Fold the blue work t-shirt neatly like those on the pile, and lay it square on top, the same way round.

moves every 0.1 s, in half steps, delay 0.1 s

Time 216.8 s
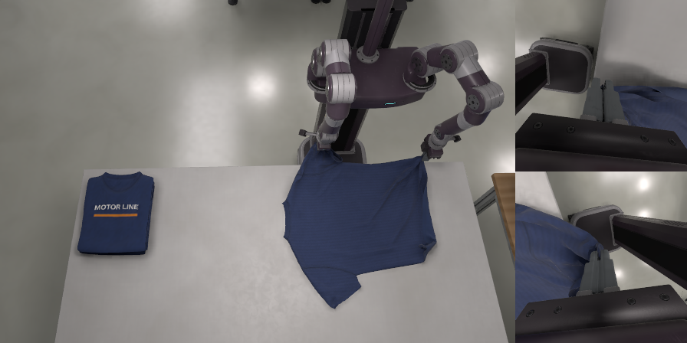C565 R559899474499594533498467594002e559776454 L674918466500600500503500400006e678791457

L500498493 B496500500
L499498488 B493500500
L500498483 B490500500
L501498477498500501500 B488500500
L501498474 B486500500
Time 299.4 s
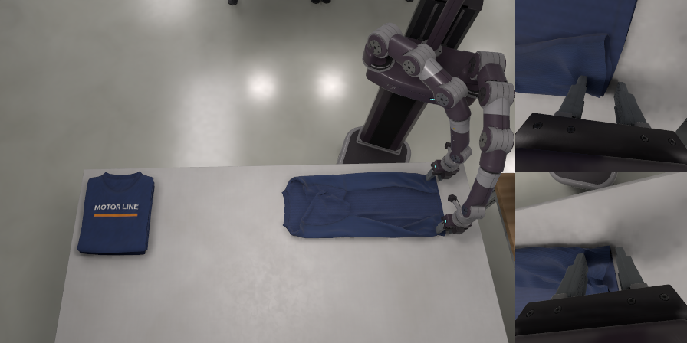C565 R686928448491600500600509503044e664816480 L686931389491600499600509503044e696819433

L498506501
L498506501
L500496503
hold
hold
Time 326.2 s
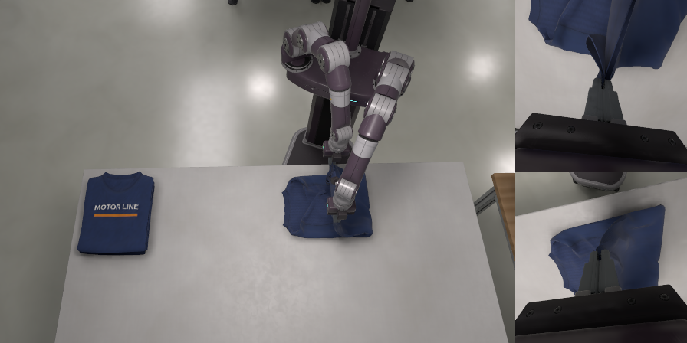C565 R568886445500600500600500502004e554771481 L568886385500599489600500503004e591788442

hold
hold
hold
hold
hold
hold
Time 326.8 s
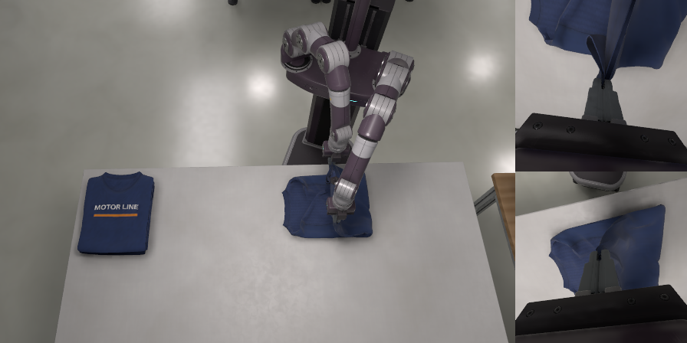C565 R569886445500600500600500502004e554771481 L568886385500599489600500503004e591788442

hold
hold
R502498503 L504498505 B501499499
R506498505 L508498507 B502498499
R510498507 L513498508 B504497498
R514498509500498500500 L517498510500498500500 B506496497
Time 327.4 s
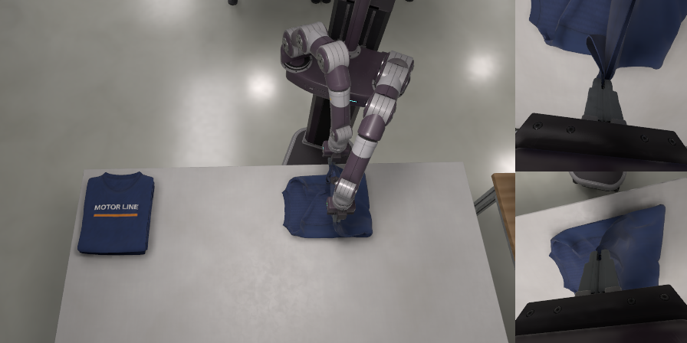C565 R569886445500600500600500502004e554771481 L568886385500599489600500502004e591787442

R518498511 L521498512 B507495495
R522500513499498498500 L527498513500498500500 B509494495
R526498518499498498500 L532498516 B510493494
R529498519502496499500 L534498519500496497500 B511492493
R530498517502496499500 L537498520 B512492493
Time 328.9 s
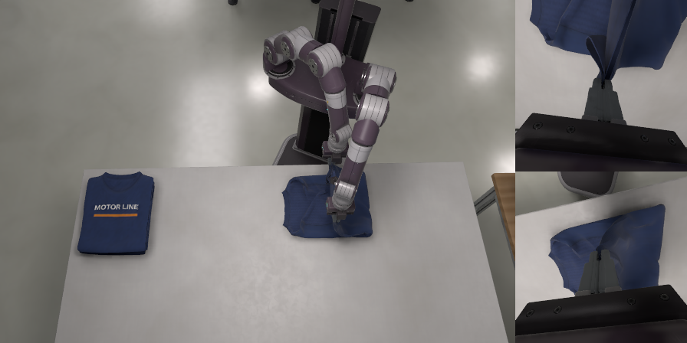C565 R568886445500600500600500502004e547772478 L568886385500599489600500503004e581774433

R522498516500498500500 L525496517 B508495495
R516498511 L520496510499498498500 B506495496
R510498507500498500500 L513498508 B505496497
R508498507 L508498507
L504498505 B502499499
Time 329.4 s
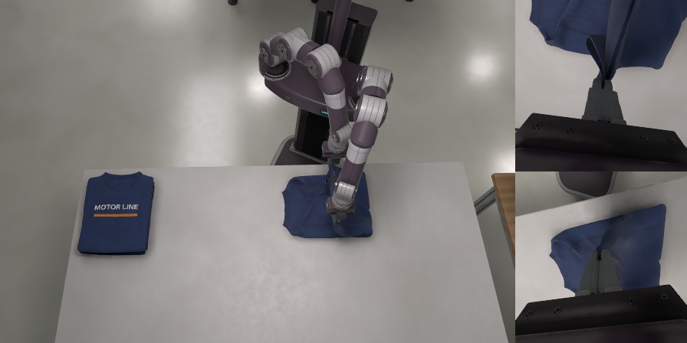C565 R568886445500600500600500502004e546772477 L568886385500599489600500502004e579773431

hold
hold
hold
hold
hold
L500498503
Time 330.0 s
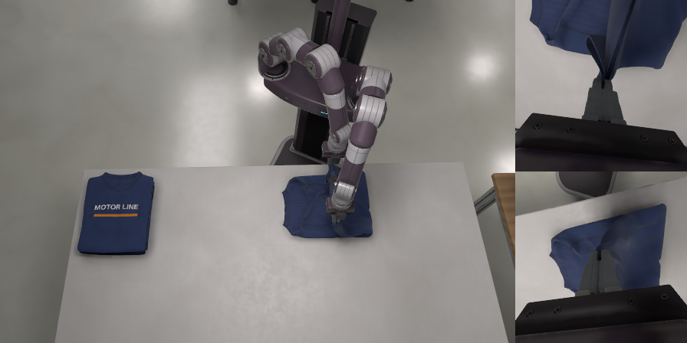C565 R568886445500600500600500502004e545772477 L568886385500599489600500502004e579773431

hold
R497500502 L497500502
R494502502499500498500 L494502502499500498500
R487506502499500496500 L488506501499500496500
R482510503501500494500 L483510500498500494500
R477516502500500493500 L478516501498500494500
R471522501500500493500 L476520501498500491500
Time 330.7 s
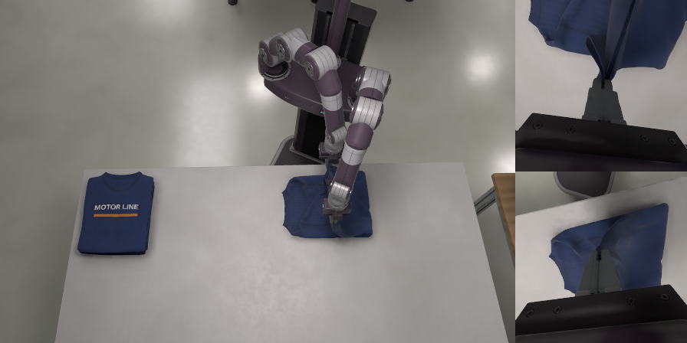C565 R566888445503600501600497502004e544772476 L565889385503599488600497502004e576775430

R470524500498500491500 L473522500498500491500
R471524501500500490500 L473524500497500490500
R471524501500500490500 L473524500496500491500
R471524501500500490500 L473524500496500491500
R474524502498500491500 L476524501498500491500
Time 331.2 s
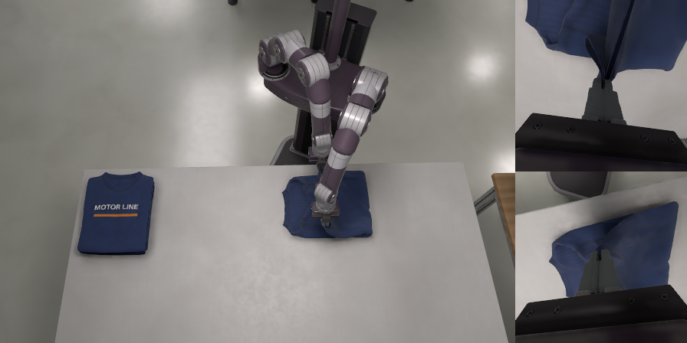C565 R558895444511599501599489502004e538776472 L558895384512598487599488503004e569782429

R474526502498500491500 L476524501498500491500
R475528503500498490500 L478526501497502492500
R477526502500498490500 L478528501496500491500
R478526501498500491500 L478528501497500490500
R480528503498500491500 L480526500497500490500
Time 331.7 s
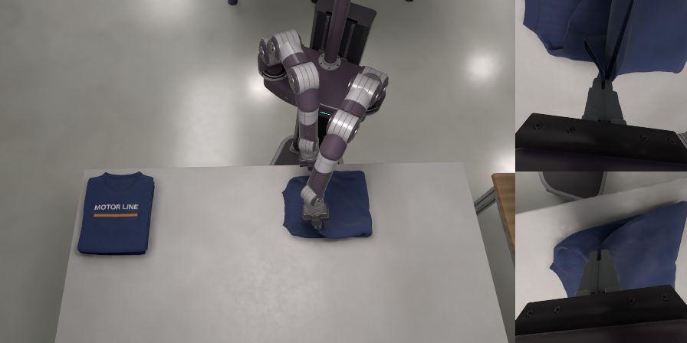C565 R552904444521598501598479503004e530783468 L552904384521597485598479503004e560792428

R480528503500500490500 L481528501497502492500
R480530503501500492500 L481530501497502492500
R481530501500500493500 L481530501497502492500
R482532503498500491500 L483530500497500492500
R482532503500500490500 L483530500496500491500
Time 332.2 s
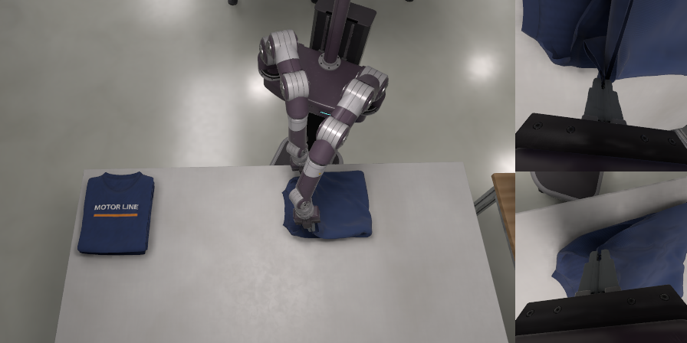C565 R547912444529596501596471503004e524793467 L547912383528594483596472503004e554802428

R482532503501500492500 L484532502496502491500
R484532502500500493500 L486532501497502492500
R487532502498502491500 L486534501497500492500
R490528503500502493500 L488528501497500492500
R491522502500500493500 L491522502498502494500
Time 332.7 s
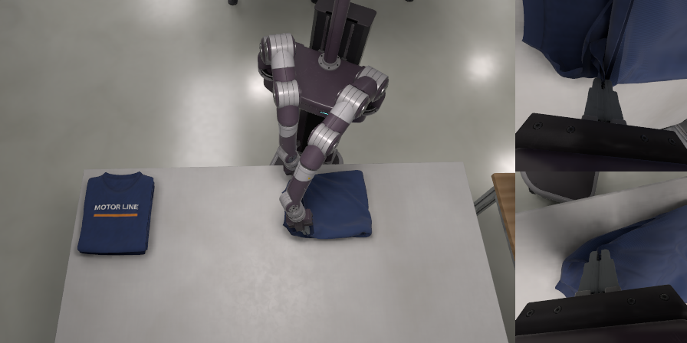C565 R543920444535594501594465502004e519801466 L543920383535592481594465503004e550812429

R494516505 L494514502498502497500
R497510502 L497508502
L500502503499500498500
R500500503 L501500502
hold
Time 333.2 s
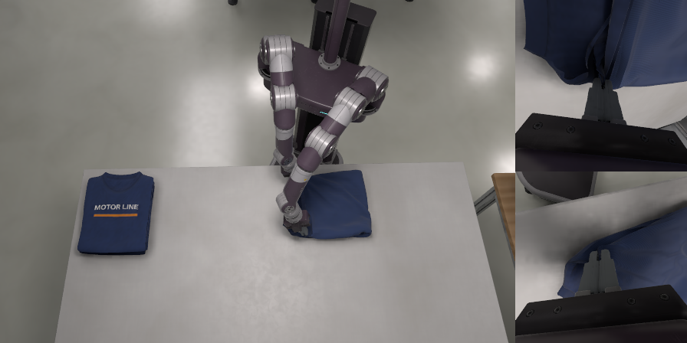C565 R542924444537593501593463503004e517805466 L542924383537591480593462503004e548818430

hold
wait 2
R500498503500500497500 L498498501
hold
R497500502501500494500 L497500502499500496500
R495502504500500493500 L496502501498502494500
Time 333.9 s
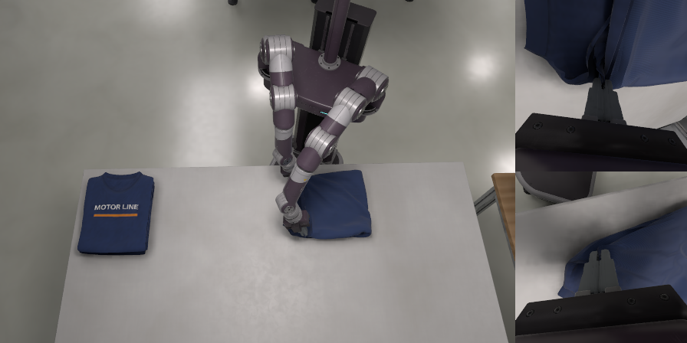C565 R542924444539592501592461503004e516805466 L542924383538591480593462503004e548818430

R495504504499500488500 L494504502498502494500
R494504502499500486500 L493504500498500494500
R492504503501500484500 L493504500498500491500
R491504504501500484500 L493504500498502491500
R492504503499500486500 L493504500498502491500
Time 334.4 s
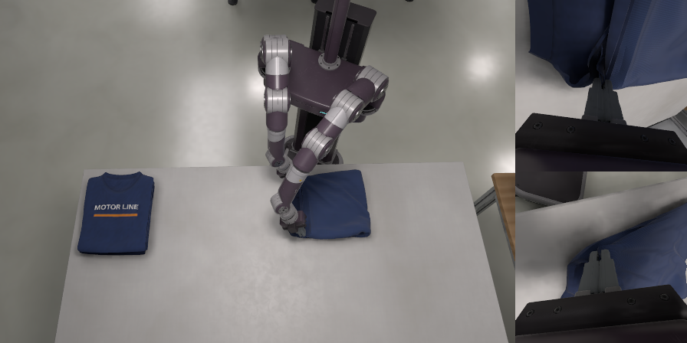C565 R540925444550586502586450503004e510810466 L540925383544587479590456502004e545824431

R492502503499502486500 L492504499497502492500
R494502505501502487500 L493504500497502492500
R495502504500500490500 L496502501498500494500
R497502502501500494500 Le485502493
R498500501500500497500 L500500503499502498500
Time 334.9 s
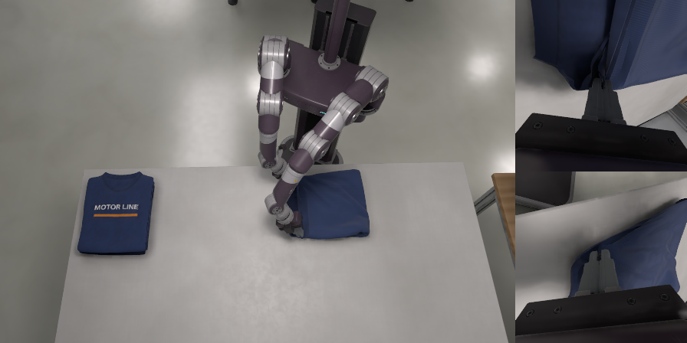C565 R538926444558581501581442502004e505814466 L538926383549584478587451503004e543830433

R500500503500500497500
hold
hold
R501498502
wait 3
R502498503
hold
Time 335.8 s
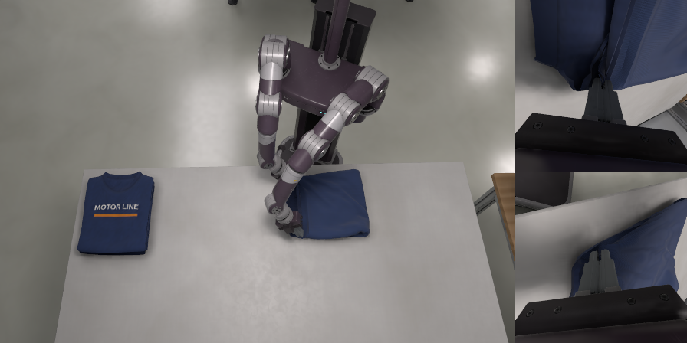C565 R538926444559580502580441502004e504815466 L538927383549584477587450502004e543830433

hold
hold
R498496501500500503511 L498496501500500503512
R496494501500500507524 L496492501499498506525
R494492502499500508500 L494490499499498506500
R494490499499500508507 L496490501499500506507
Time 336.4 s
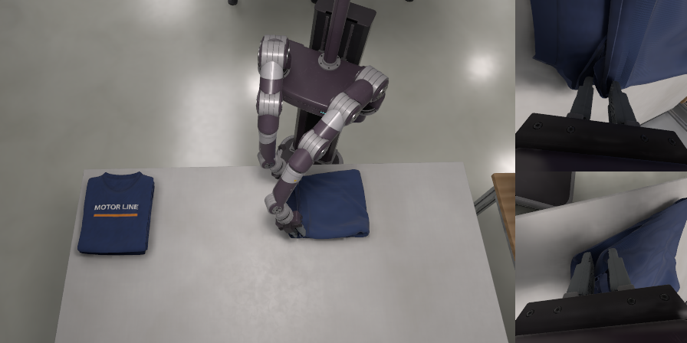C565 R537926444557582502582443502028e505813466 L537926382547585477588453503029e543828432

R496490501500498507500 L496492501500500507500
R496490501500498507500 L496492501500500507500
R496492501500500507500 L497492502500500507500
R493492500500500507500 L494490502500500507500
R484492502499500508500 L486490501500500507500
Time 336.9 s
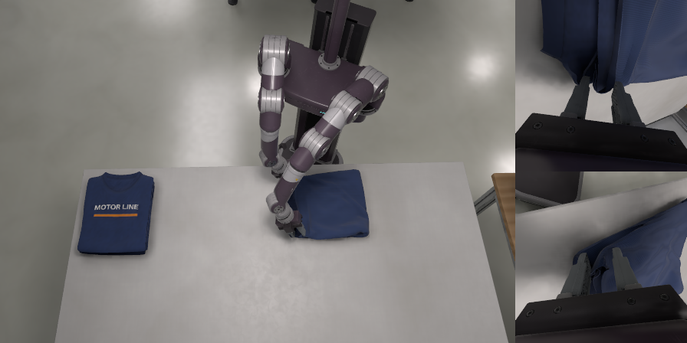C565 R536924444552586502586448502035e506809466 L536924382542588477590457503036e544824432

R476492501499500508503 L476490501499500508503e488486494
R474492502500500507500 L473490500499500508500e488488494
R476490501500500507500 L477490502500500507503e493492500
R481488501500500507500 L481488501500500507500e498490497
R488488501499500508509e500492500 L488488501500500507507e499486498
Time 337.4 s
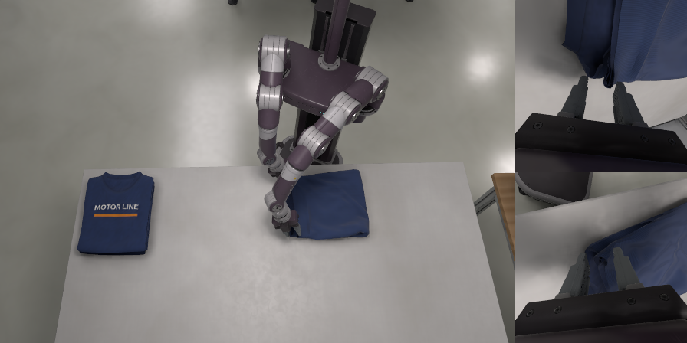C565 R530922444546589501589454503038e505806466 L531922382536590477593464503040e542820431

R493488500498500511500 L494484502500498507500
R496484501499500513508 L497482502502498509509
R498482501501500514500 L501482504502500509500
R501480502501498514509 L501478502503500508508
R502480503501498514500 L503478500503498508500
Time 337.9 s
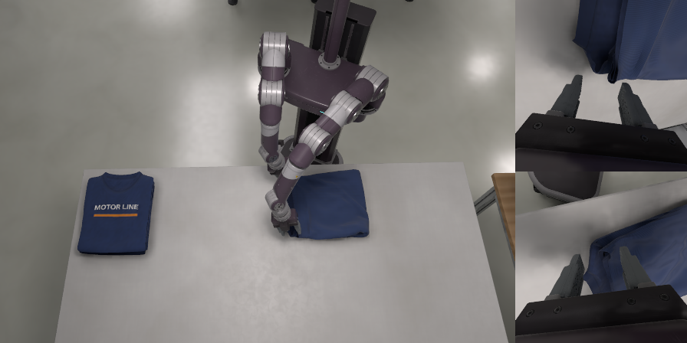C565 R528918443535593501593465503064e508798467 L529918382529593478596471503064e543813430

R504478502501500514505 L504476502503498508505
R506480501499500513500 L507478502505500506500
R506482501499500508500 L506482501504500505500
R504488502499500506500 L504488502502498503500
R504492502501500504500 L504492502
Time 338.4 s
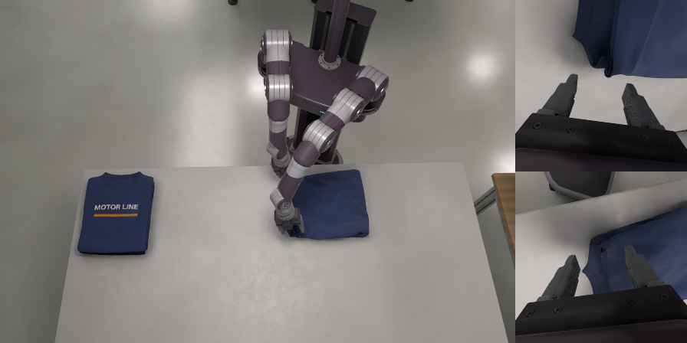C565 R529913444526597501597474503069e513792467 L530913382524595481597476503069e545807429

hold
L501496502500500500503
hold
hold
hold
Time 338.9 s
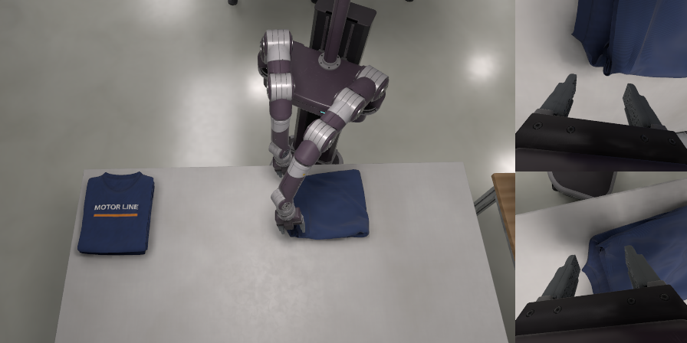C565 R529913444524597501597476503069e513792467 L530912382524595482597477503072e546806429

hold
R501500502498500501500 L501502502501500502500
R500504500 L502506503
R502510499500500503500 L504510505502500503500
R502516499499500506500 L504516505504500505503
R503524498500500507500 L506524505506500508500
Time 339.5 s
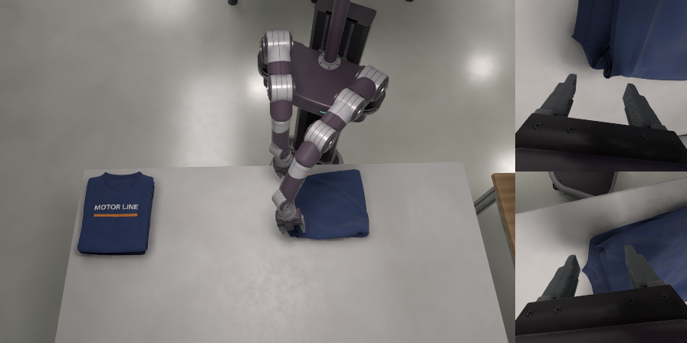C565 R529915443522598501598478503069e514794466 L530915382521596484598479503072e547808428

R505528494499500508500 L508530507509498508504
R505530494499500508500 L508530507509498508500
R504530495499500508500 L508530507507498510500
R504526495499500508500 L506526508506500508500
R503518498498500507500 L505520506505500506500
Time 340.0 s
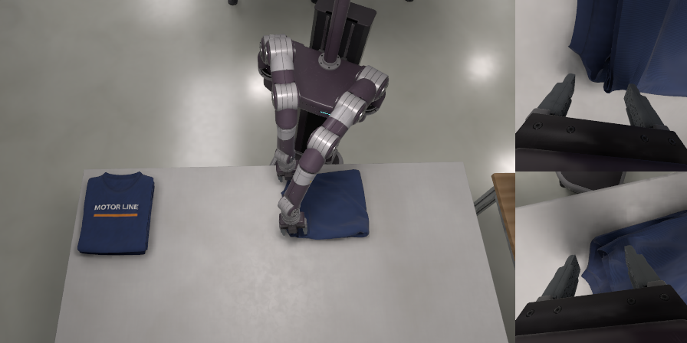C565 R531923441514599501599486503069e519800461 L532923384514599491599486503076e549813425

R502512499498500504500 L504512505504500505500
R500506500 L502506503502500503500
R500502500
hold
hold
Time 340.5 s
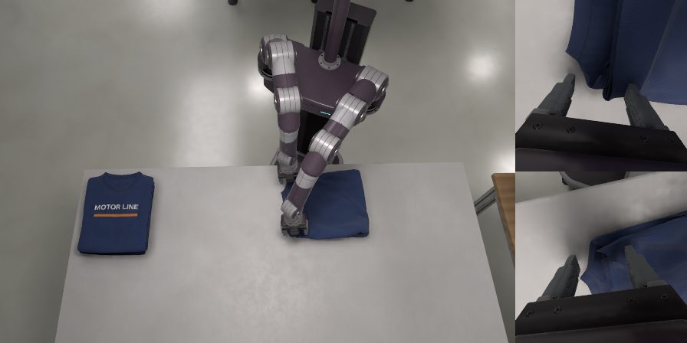C565 R531925441513599500599487503069e520802461 L532925384512599493599488502076e551815425

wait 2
R500502503 L501502502
R500504503 L501504502
R500506503 L500504503
R501506502 L500504503
R500504503 L500504503
